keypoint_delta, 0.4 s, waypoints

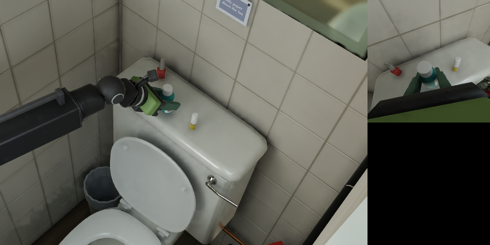R 75 1049 880, 62 63 46, 60 0 -80, 40. Camera 2000, 9 79 61, 99 -11 0

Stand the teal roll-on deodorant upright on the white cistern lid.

R497495498511489497500489512
